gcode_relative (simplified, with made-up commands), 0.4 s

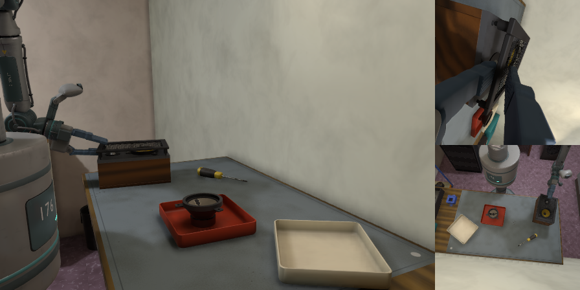R 199 515 933, 94 8 -34, 34 3 94, 18. Base. Camera 365 -644 1140, 18 96 -19, 98 -19 -2

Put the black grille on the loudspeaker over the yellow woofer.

G91 G1 X-1.1 Y-0.3 Z-4.4 A0.0 B0.0 C0.0 S18.3
